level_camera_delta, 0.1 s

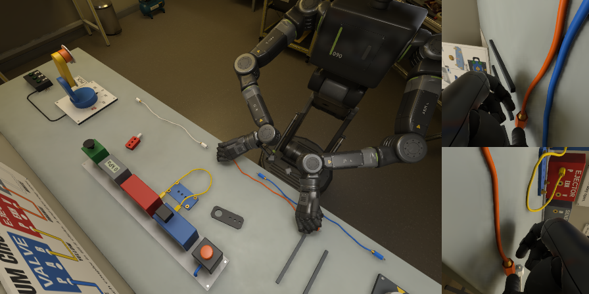R -1 783 524, -52 64 56, -71 3 -70, 12, tips 17 28 106, 17 66 108, 6 43 74, -10 40 66, -21 39 60. L 315 784 209, 56 64 -53, 70 -3 71, 13, tips 17 -27 106, 18 -67 108, 6 -43 74, -10 -40 66, -21 -39 59. Base. Camera 796, -1 82 57, 100 1 0

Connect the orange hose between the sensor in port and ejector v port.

R500513500500500501501t500500500i500500500m500500500r500500500l501500500 L500511500500500500501t500500500i500500500m500500500r500500500l499500500
